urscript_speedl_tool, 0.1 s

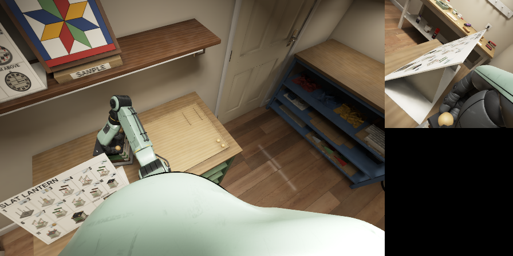R -387 747 376, 0 100 0, -77 0 -64, 18, tips 20 37 149, 31 74 151, 8 75 150, -13 48 79. Base. Camera 936, 0 83 55, 100 0 0

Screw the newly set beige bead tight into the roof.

speedl(in_tool([0.000, 0.000, 0.000, 0.01, 0.01, 0.92]), a=5)
rq_move(249)
set_thumb([0.005, 0.028, -0.015])
set_index([-0.002, -0.015, -0.010])
set_middle([0.001, 0.005, -0.010])
set_ring([0.000, 0.000, 0.000])
set_base([0.000, 0.000, 0.00])
